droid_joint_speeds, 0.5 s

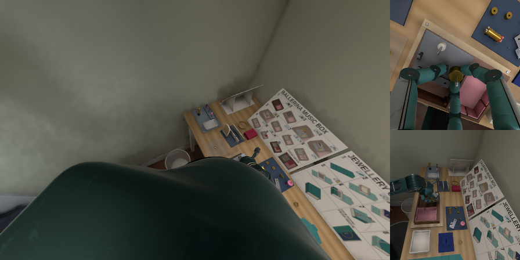R joints 43 -7 121 44 -98 92, 359 -146 874, 24 -15 -96, -61 -79 -3, 25, tips 0 -26 152, 17 10 152, -15 9 151. Torso joints 731. Base. Camera 88 29 1607, 43 22 -88, 45 -89 0

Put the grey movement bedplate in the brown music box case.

[-0.08, 0.16, -0.24, -0.10, -0.28, 0.27, 0.93, 0.000, 0.000, 0.000, 0.000, 0.000, 0.000, 0.000, 0.000, 0.000, 0.000, 0.000, 0.000, 0.000]
